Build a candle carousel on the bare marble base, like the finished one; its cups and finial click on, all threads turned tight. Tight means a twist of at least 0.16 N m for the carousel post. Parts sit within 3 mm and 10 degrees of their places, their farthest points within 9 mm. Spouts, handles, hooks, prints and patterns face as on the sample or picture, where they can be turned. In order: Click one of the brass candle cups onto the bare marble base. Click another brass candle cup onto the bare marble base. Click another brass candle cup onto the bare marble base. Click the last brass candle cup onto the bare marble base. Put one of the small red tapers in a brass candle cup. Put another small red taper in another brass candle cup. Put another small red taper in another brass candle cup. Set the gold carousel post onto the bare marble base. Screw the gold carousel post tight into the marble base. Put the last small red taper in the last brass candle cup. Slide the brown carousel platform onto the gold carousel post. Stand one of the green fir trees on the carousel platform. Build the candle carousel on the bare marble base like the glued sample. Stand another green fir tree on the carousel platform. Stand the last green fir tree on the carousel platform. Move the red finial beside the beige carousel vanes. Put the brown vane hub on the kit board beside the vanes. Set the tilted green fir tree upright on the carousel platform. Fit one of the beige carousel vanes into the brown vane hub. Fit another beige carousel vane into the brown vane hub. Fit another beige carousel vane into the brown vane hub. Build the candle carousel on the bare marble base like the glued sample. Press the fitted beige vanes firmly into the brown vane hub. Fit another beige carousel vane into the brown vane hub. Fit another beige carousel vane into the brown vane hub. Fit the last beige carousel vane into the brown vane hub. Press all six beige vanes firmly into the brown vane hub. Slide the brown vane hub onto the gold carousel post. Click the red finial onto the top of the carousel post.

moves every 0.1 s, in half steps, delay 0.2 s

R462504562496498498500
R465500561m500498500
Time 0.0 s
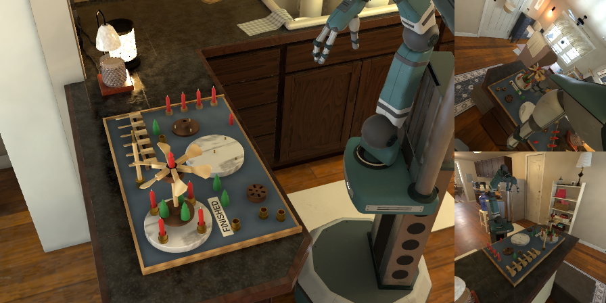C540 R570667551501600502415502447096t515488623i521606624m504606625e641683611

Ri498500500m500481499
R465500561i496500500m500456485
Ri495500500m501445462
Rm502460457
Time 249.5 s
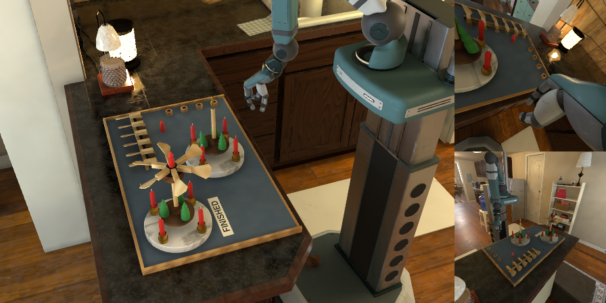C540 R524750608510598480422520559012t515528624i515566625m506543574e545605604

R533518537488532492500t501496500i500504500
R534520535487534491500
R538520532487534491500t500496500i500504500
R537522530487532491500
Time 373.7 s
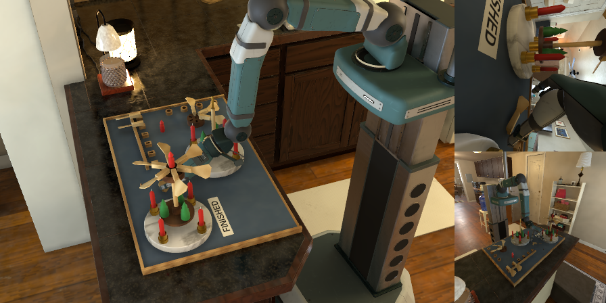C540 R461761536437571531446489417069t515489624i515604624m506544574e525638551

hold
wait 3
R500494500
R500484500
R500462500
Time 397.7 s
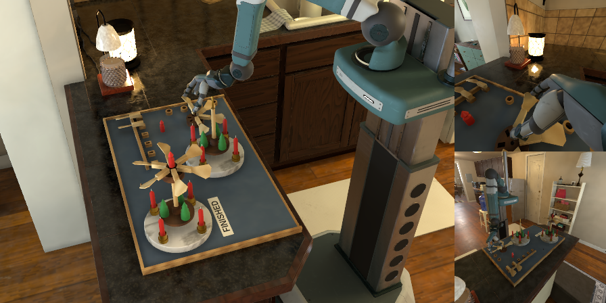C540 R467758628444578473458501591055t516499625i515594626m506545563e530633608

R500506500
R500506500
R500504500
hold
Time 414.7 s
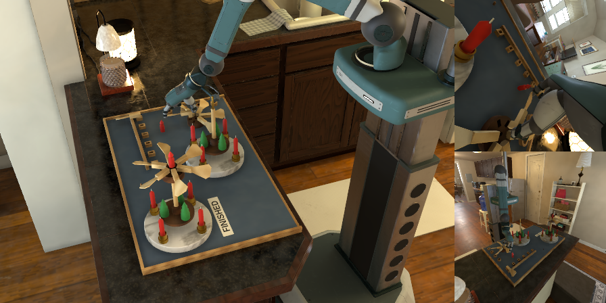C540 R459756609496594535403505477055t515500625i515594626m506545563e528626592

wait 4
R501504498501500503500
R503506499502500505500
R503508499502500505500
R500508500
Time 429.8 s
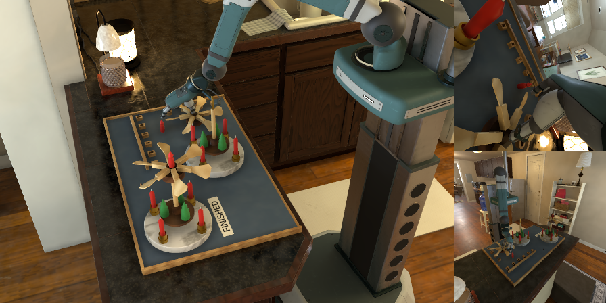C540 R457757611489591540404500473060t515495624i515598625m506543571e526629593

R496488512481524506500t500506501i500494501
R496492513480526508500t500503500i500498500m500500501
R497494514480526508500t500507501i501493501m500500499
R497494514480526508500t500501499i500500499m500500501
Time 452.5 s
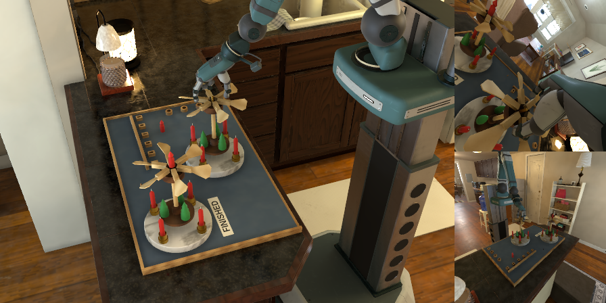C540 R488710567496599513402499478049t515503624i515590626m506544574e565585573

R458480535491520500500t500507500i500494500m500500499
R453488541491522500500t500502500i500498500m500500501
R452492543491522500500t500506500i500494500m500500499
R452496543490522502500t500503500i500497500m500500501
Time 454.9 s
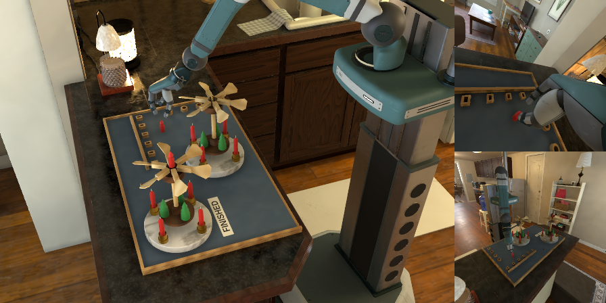C540 R445752603493599484409501542013t515527625i515567626m506543574e527628591

hold
R500500500500500500500
hold
hold
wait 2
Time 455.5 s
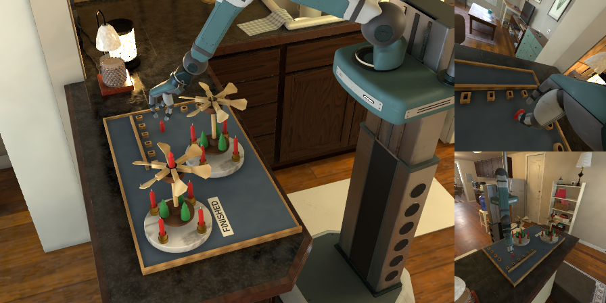C540 R445754603493599485409500542014t515526625i515567626m506543574e525631591

hold
R500504500
R500510500
R500522500
R500532500499502502500
R500536500
R502532501t500506500i500494500
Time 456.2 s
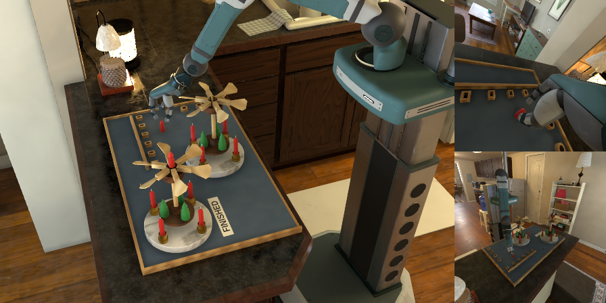C540 R445756603493599485409500542014t515526625i515567626m506543574e525633591

R502522501
R499512502t500506500i501494500
Rt500505500i501494500
Rt500505500i501494500
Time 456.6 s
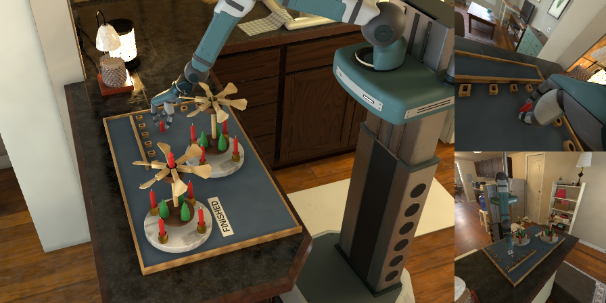C540 R445763603492598484410500543008t515530625i515563626m506543574e523638592

Rt500503499i500496499
Rt500509497i501490496m500500498
Rt501515494i502485493m500500497
Rt502517494i503484494m500500497
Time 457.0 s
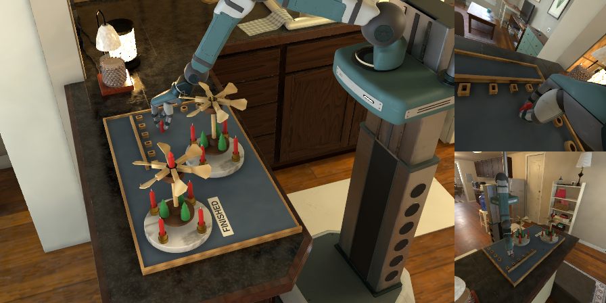C540 R445763603492598484410500543003t515533625i516559626m506543574e523638592

R500494500t502518494i503484494m500500497
R500484500m500500497
R500464500m500500497
R502442501m500500497
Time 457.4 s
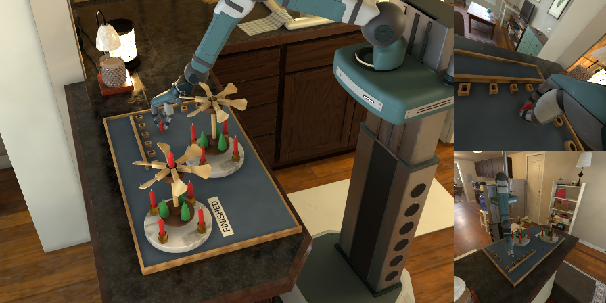C540 R445763603492598484410500543002t515534624i516558625m506544571e523638592

R504420497
R505406494m500500497
R513400488500498500500
R523402480m500500497
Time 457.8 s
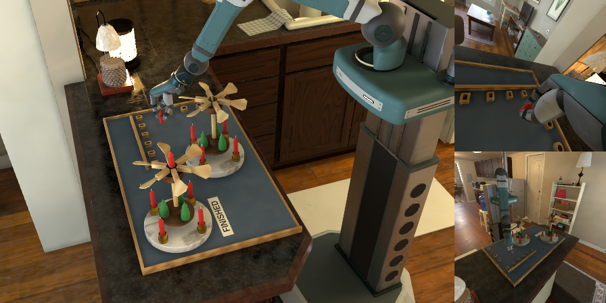C540 R445752603492598484410499543002t515534624i516558625m506544568e526628591

R537410471499496497500
R546416463499494497500
R553422457501494498500m500501498
R557426453500492500500
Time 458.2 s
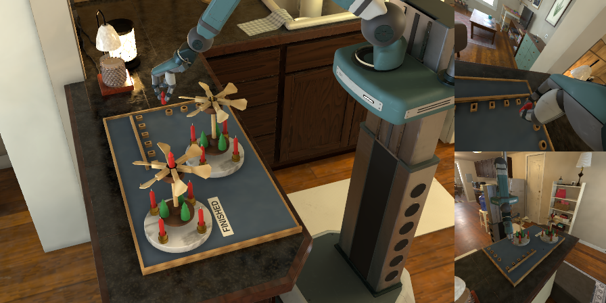C540 R450731599492598484409500541002t515534624i516558625m507544564e536611588

R562432448500492500500
R565438446499492497500
R570448441499490497500
R573456440501488498500
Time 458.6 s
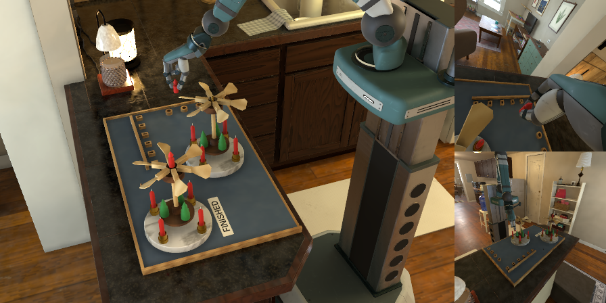C540 R462715589492598484407499537002t515534624i516558625m507545563e549595582

R573464440500488500500
R570472441498488499500
R557480448499488497500
R546486458499490497500
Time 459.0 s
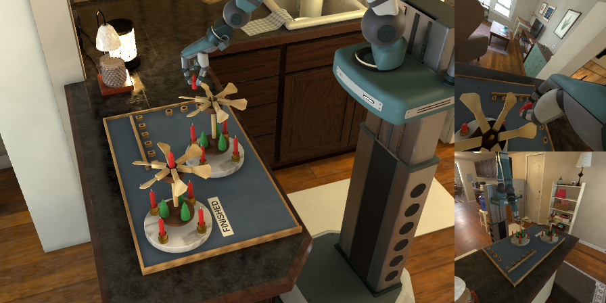C540 R478705578494598484404499529002t515534624i516558625m507545562e564585577

R530498471498494499500
R518508482500496500500
R507512490
R503510495
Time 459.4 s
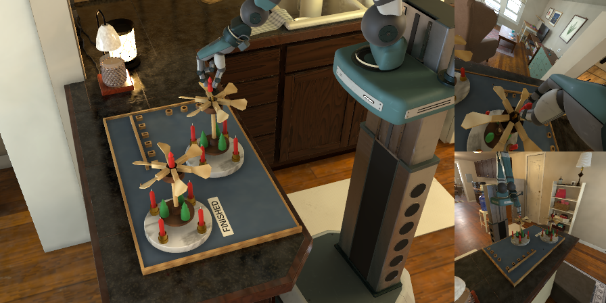C540 R488702569496598483403499523002t515534624i516558625m507545562e573581575

hold
hold
hold
hold
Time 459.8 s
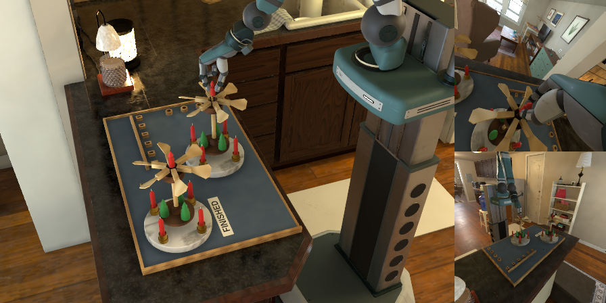C540 R489704568496598483402500522002t515534624i516558625m507545562e572581574

R498500499500500500500
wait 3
R499504502501498498500
R497506501503496499500
R497508501
R499508502
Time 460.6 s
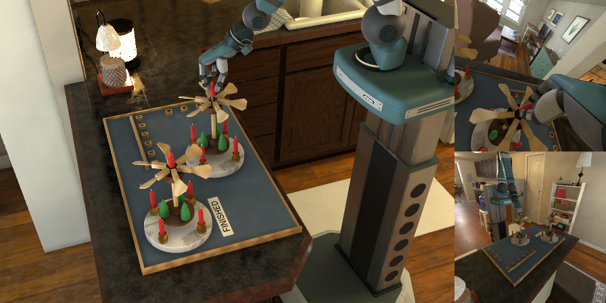C540 R489704568496599483402500521002t515534624i516558625m507545562e572582574

R499512502
R500516500t503517494
R500514500
hold
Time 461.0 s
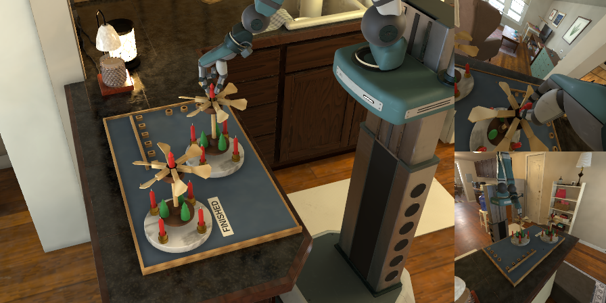C540 R489706568496599484402500520002t515534624i516558625m507545562e570582574

hold
hold
R500506500t503520492i503480492m500500501
R500510500t504531486i505470485
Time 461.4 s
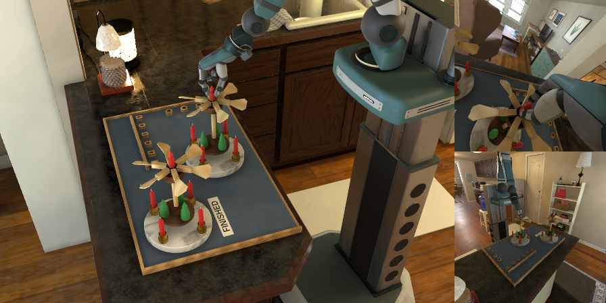C540 R489708568497599484402500520002t516534624i516558625m507545562e568583574

R502516501t504534483i506467482
R502520501t504533484
hold
Rt503533484m500500499
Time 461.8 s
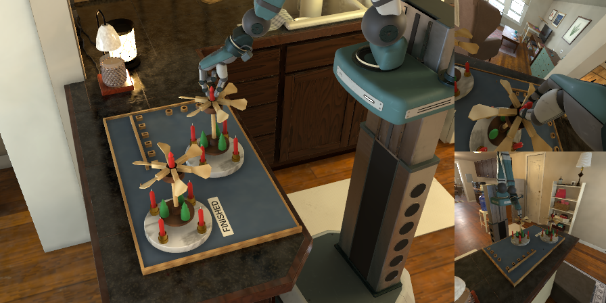C540 R489708568496599484402499520001t517535624i516558625m507545563e567583574

hold
hold
R500508500t501518494i503482493
R500500500t501500500i500499500m500500501
R499500502t500498500i500502500
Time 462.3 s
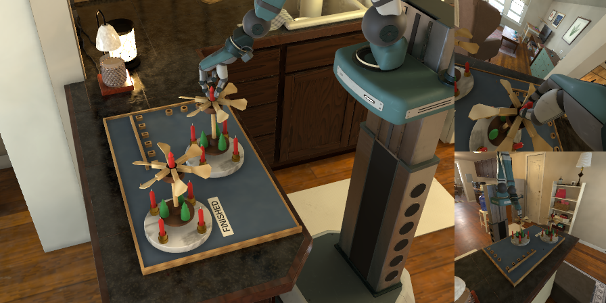C540 R489708568496599484402499520001t517535624i516558625m507545562e567584574

Rt500497500i499504500
Rt499493500i499508500m500500502
R500500500t499493500i499508500m500501504
R500496500t499495500i499504500m500499506
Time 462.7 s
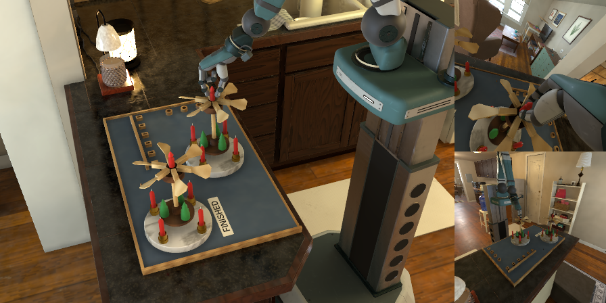C540 R489708568496599484402500520006t517532624i516562626m507545563e568583574

R500488500i500501500m500499504
R500472500m500498505
R500456500m500499505
R500448500
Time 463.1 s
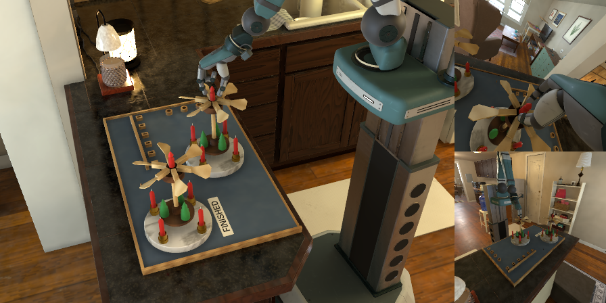C540 R489707568497599484402500520015t516526624i515568626m507544569e569583574

R500444500t500501500
R500450500
R500464500
R499478502
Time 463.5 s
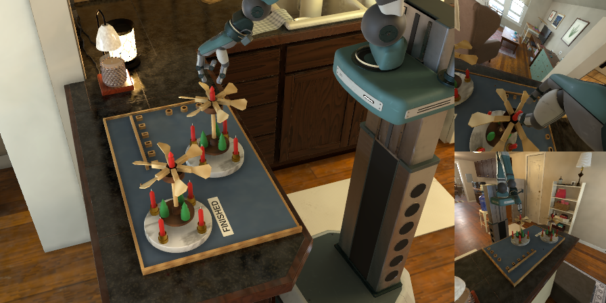C540 R489695568496599484402499520014t516526624i515568626m507543573e578579574

R499488502
hold
hold
R500500500
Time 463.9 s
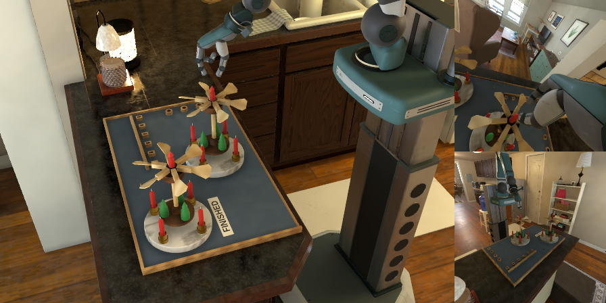C540 R489691568496599484402500520014t516527624i515568626m507543574e583578574

hold
hold
hold
hold
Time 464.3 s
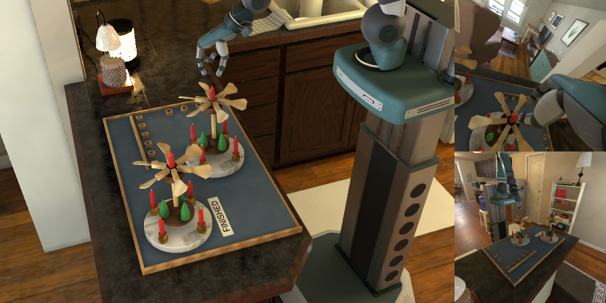C540 R489691568496599484402500520014t516527624i515568626m507543574e583578574

hold
hold
hold
hold
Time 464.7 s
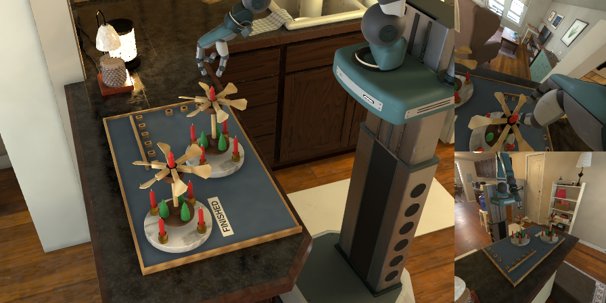C540 R489691568496599484402500520014t516527624i515568626m507543574e583578574

done
